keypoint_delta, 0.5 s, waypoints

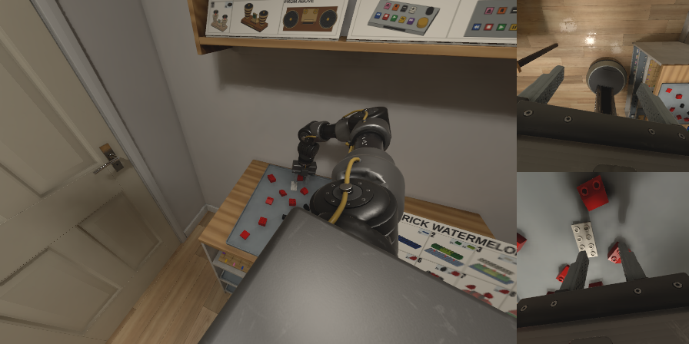R 223 635 646, 0 100 -1, 99 0 -14, 46. L -543 209 76, 0 100 0, 58 0 81, 110. Base. Head -54 41. Camera 692, 0 66 75, 100 0 0

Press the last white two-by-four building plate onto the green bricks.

R473507511503500509499500493 L500500500 B500500500 E501500
